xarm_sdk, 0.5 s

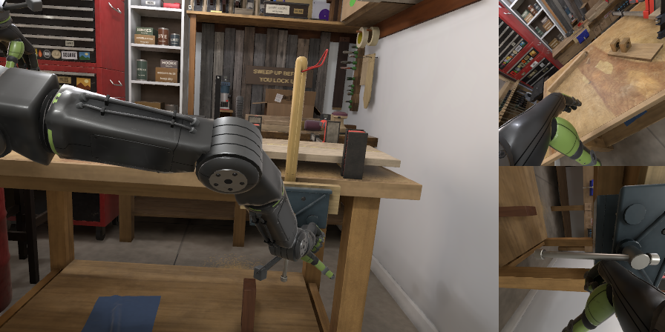R 398 -778 717, 27 -75 -61, 96 17 22, 43, tips 15 -16 121, 21 42 64, 5 40 64, -10 37 59, -21 38 55. L 492 -8 1111, 0 0 -100, -100 0 0, 96, tips 15 12 123, 21 -106 124, 4 -106 125, -13 -107 122, -28 -104 102. Camera -415 -537 1114, 98 -5 -20, -4 -100 6
right.set_servo_cartesian([398.4, -778.4, 716.5, 159.8, 49.7, 84.4])
right.set_gripper_position(377)
right.move_thumb(15.2, -16.4, 121.4)
right.move_index(21.0, 42.0, 63.6)
right.move_middle(5.3, 40.4, 64.2)
right.move_ring(-10.2, 37.2, 58.6)
right.move_little(-21.1, 37.8, 54.6)
left.set_servo_cartesian([491.6, -7.8, 1110.6, 180.0, 0.1, -89.9])
left.set_gripper_position(850)
left.move_thumb(15.0, 12.0, 123.1)
left.move_index(21.1, -105.6, 124.2)
left.move_middle(4.0, -106.2, 125.3)
left.move_ring(-12.6, -106.9, 121.5)
left.move_little(-28.2, -104.4, 102.2)

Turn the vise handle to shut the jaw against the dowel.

right.set_servo_cartesian([405.7, -672.3, 717.6, 159.6, 50.6, 84.2])
right.set_gripper_position(376)
right.move_thumb(15.1, -16.6, 122.0)
right.move_index(21.0, 41.9, 63.8)
right.move_middle(5.3, 40.4, 64.3)
right.move_ring(-10.5, 37.1, 58.5)
right.move_little(-19.8, 38.7, 55.2)
left.set_servo_cartesian([491.7, -8.3, 1110.1, 180.0, 0.0, -89.9])
